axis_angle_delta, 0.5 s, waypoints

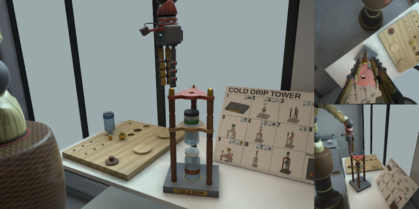R 510 -289 1216, 0 0 -100, 30 95 0, 34. Base. Camera -122 -916 1403, 64 71 -29, 73 -68 -4

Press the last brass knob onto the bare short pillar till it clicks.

position: 0.8 8.6 -0.1; rotation: 0.00 0.00 1.00 17.1; gripper: 4.0
base: 0.0 0.0 0.0
